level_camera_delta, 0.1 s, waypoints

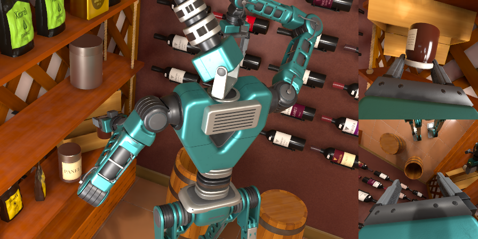R 254 702 1474, 0 100 0, -93 0 -37, 94. L -191 1035 1481, -50 39 77, -84 1 -55, 66. Camera 1962, 6 56 83, 99 -11 0

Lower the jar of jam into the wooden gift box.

R500500500 L494500509500500499491
